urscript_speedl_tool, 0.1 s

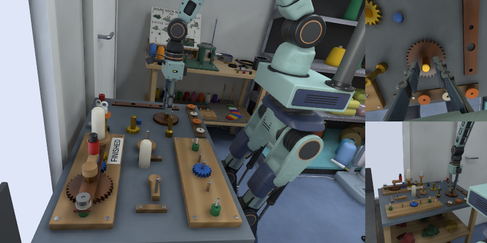R -1 387 860, 0 100 0, -23 0 97, 32. Base. Camera 447, 7 46 89, 99 -15 0

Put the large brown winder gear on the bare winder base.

speedl(in_tool([-0.001, -0.004, 0.009, 0.00, 0.00, 0.00]), a=5)
rq_move(195)
set_base([0.000, 0.000, 0.00])
